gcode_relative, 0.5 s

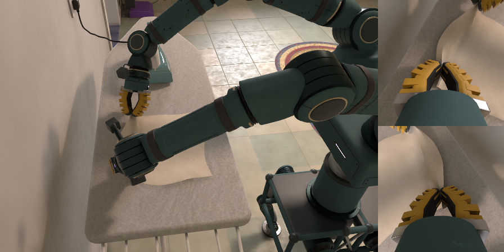R 738 -100 919, 24 59 -77, 93 -37 1, 2. L 752 91 920, 20 -61 -77, -95 -31 1, 2. Camera 671 619 1514, -10 -73 -68, -99 13 0

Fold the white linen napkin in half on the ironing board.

T1 G91 G1 X0.1 Y-0.5 Z5.5 A0.0 B0.0 C0.0 S5.3
T2 G91 G1 X0.3 Y0.3 Z4.6 A0.0 B0.0 C0.0 S4.2
